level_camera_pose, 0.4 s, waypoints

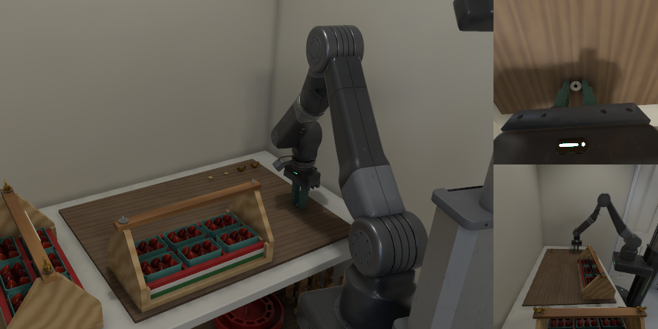R 198 812 1369, 0 100 0, -57 0 82, 23. Base. Camera 834, 2 45 89, 100 -5 0
R550703592500600500443500582023 B500500500

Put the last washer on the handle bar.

R549700592500600500443500582012
